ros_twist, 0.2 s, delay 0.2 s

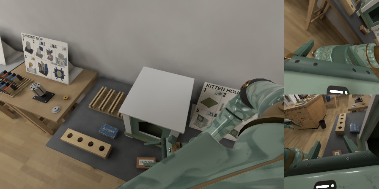R 228 -147 978, 48 79 -37, 85 -52 -1, 75. L 110 351 887, 54 -57 -62, -41 -82 40, 110. Base. Head -30 51. Camera 81 -38 1618, 55 -31 -78, -50 -87 0

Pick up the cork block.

right_twist: {linear: {x: 0.006, y: 0.006, z: -0.177}, angular: {x: 0.01, y: 0.00, z: 0.01}}
right_gripper: {position: 0.075}
left_twist: {linear: {x: 0.000, y: 0.000, z: 0.000}, angular: {x: 0.00, y: 0.00, z: 0.00}}
left_gripper: {position: 0.110}
cmd_vel: {linear: {x: 0.000, y: 0.000}, angular: {z: 0.00}}
head: {pan: 0.00, tilt: 0.00}
